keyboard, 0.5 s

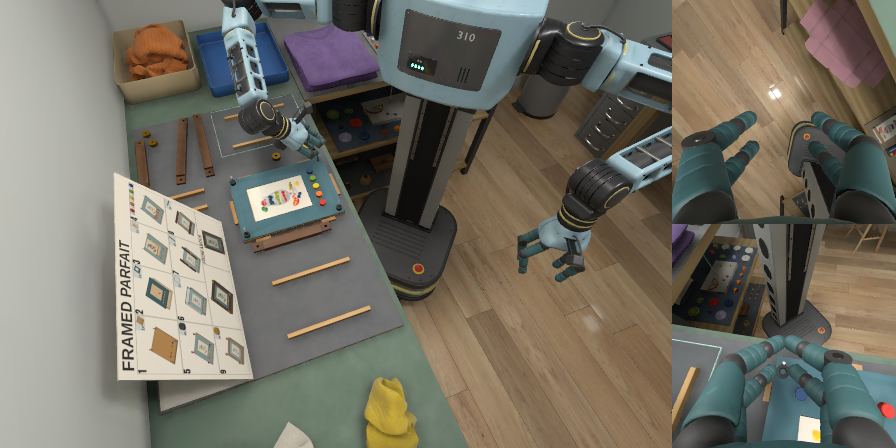R -59 761 757, 58 74 33, 50 0 -87, 0, tips 19 -6 130, 19 7 131, -19 13 131, -19 -15 131. L 426 707 350, -5 98 -19, -97 0 26, 56, tips 19 36 131, 19 -36 131, -19 -36 131, -19 36 131. Base. Camera 1636, 0 84 54, 100 1 0

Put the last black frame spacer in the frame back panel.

R> d6 f6 w3
